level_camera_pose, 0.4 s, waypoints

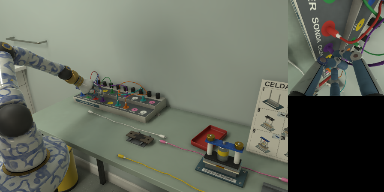R -273 554 1254, 64 70 32, 63 -72 30, 7, tips 0 21 119, 6 -3 141, -7 -2 140. Base. Camera 626, -2 41 91, 100 5 0
R432638563564570532563428530007t500500500i500500500m500500500 B500500500

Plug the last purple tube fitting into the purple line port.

R432638563564569532562428530010t500500498i508506502m494505501
